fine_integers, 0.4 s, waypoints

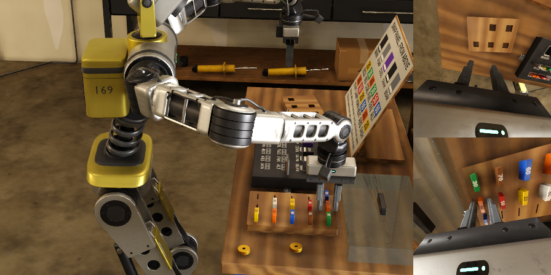R 474 -311 39, 0 0 -100, -99 13 0, 26. L 460 327 168, 0 0 -100, -13 -99 0, 39. Base. Camera 160 -1653 913, 2 89 -46, 100 -2 0
47416,-31077,3890,-20648,23624,-25,2569,45978,32733,16806,-31328,2076,-18,3870,0,0,0

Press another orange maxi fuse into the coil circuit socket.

47403,-31081,4278,-20726,23605,-71,0,45984,32722,16829,-31326,2079,14,3870,-1,2,3
